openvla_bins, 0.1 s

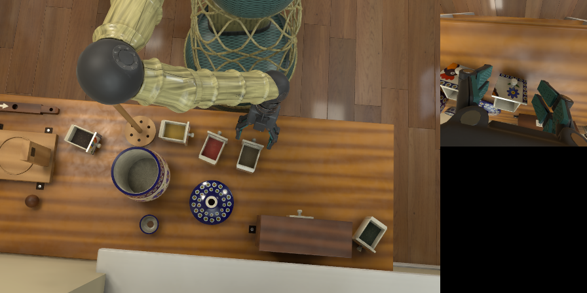R 109 -31 1266, -13 55 83, 95 31 -5, 88. Base. Camera 1291, 0 -17 -99

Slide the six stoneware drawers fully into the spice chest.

128 130 132 127 128 128 109 128 128 128
